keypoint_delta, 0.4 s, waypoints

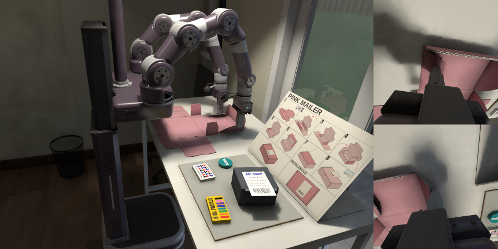R 271 552 1084, 0 100 -1, 30 0 -95, 0. L 207 580 1294, 5 98 -17, 31 -18 -93, 0. Base. Camera 1433, 2 46 89, 100 -4 0

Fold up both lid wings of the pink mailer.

R491502528494498523497502514 L501517495502498495502499494 B500500500
